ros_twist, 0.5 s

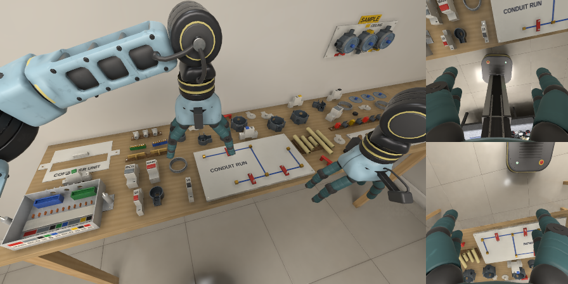R 335 -327 1091, 0 0 -100, 1 100 0, 112, tips 19 -66 131, 19 66 131, -19 66 131, -19 -66 131. L 412 0 1187, 0 0 -100, 0 -100 0, 112, tips 19 66 131, 19 -66 131, -19 -66 131, -19 66 131. Base. Head -4 46. Camera 134 -8 1483, 70 -5 -72, -7 -100 0

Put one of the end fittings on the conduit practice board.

right_twist: {linear: {x: -0.008, y: -0.089, z: 0.004}, angular: {x: -0.10, y: -0.02, z: -0.26}}
right_gripper: {position: 0.112}
right_thumb: {thumb_x: 0.000, thumb_y: 0.000, thumb_z: 0.000}
right_index: {index_x: 0.000, index_y: 0.000, index_z: 0.000}
right_middle: {middle_x: 0.000, middle_y: 0.000, middle_z: 0.000}
right_ring: {ring_x: 0.000, ring_y: 0.000, ring_z: 0.000}
left_twist: {linear: {x: -0.001, y: 0.000, z: 0.001}, angular: {x: 0.00, y: 0.00, z: 0.00}}
left_gripper: {position: 0.112}
left_thumb: {thumb_x: 0.000, thumb_y: 0.000, thumb_z: 0.000}
left_index: {index_x: 0.000, index_y: 0.000, index_z: 0.000}
left_middle: {middle_x: 0.000, middle_y: 0.000, middle_z: 0.000}
left_ring: {ring_x: 0.000, ring_y: 0.000, ring_z: 0.000}
cmd_vel: {linear: {x: 0.000, y: 0.000}, angular: {z: 0.000}}
head: {pan: 0.00, tilt: 0.00}
